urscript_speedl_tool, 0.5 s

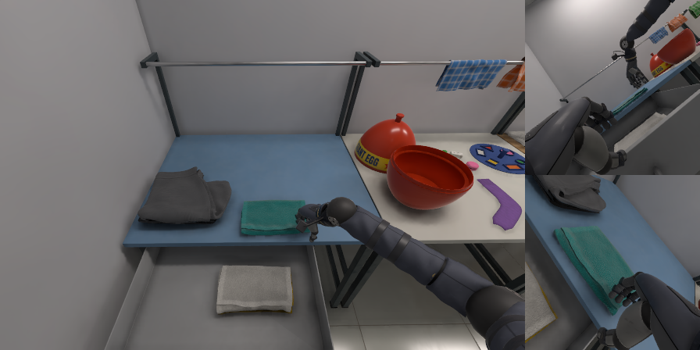R 145 642 434, 3 100 -5, -40 6 92, 51, tips 15 14 124, 21 80 125, 4 80 125, -13 80 122, -27 82 110. L -66 679 76, 18 68 71, -17 74 -66, 43, tips 15 -18 124, 21 -76 125, 4 -76 125, -13 -76 122, -28 -79 109. Base. Head 0 42. Camera 1479, 0 67 74, 100 0 0

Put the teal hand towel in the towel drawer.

speedl(in_tool([-0.005, 0.016, 0.004, -0.09, 0.01, 0.05]), a=5) # right
rq_move(115) # right
set_thumb([0.000, 0.000, 0.000]) # right
set_index([0.000, 0.003, 0.000]) # right
set_middle([0.000, 0.000, 0.000]) # right
set_ring([0.000, 0.000, 0.000]) # right
set_little([0.000, 0.000, 0.000]) # right
speedl(in_tool([-0.009, -0.153, 0.094, -0.20, 0.02, 0.01]), a=5) # left
rq_move(119) # left
set_thumb([0.000, 0.006, 0.000]) # left
set_index([0.000, -0.003, 0.000]) # left
set_middle([0.000, -0.003, 0.000]) # left
set_ring([0.000, -0.002, 0.000]) # left
set_little([0.000, -0.003, 0.000]) # left
set_base([0.000, 0.000, 0.000])
set_head([0.00, 0.00])
